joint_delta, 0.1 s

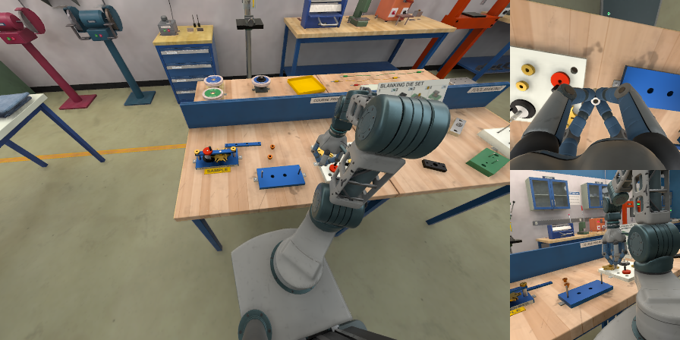R joints 54 -25 -4 127 0 57 -75, 401 -267 106, 0 0 -100, 69 72 0, 10, tips 0 -13 157, 14 0 157, 0 16 157, -14 0 157. Torso joints 580. Base. Camera 11 144 683, 58 -15 -80, -25 -97 0

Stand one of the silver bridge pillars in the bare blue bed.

R446483452539497509579490t500513493i480500488m500479487r520500488 B500500500
